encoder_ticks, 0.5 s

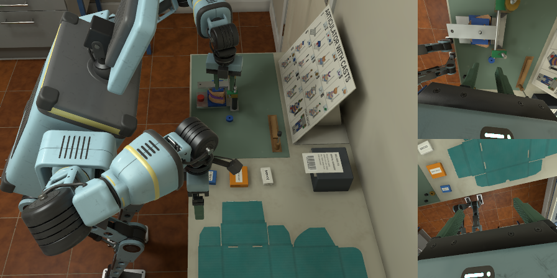R joints 25 128 28 119 132 -87 40, 375 -328 278, 0 0 -100, 0 -100 0, 110. L joints 136 42 -93 114 -78 92 -28, 460 172 144, 1 2 -100, 98 -18 1, 37. Torso joints 343. Base. Camera 397 -911 1206, 0 63 -78, 100 -2 -1
2337,3500,2367,3406,3546,1060,2500,110,3594,2524,987,3345,1155,3096,1727,37,343,0,0,2048

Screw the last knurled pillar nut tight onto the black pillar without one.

2337,3499,2367,3407,3545,1061,2500,110,3591,2300,942,3336,1147,3001,2425,37,344,0,0,2048
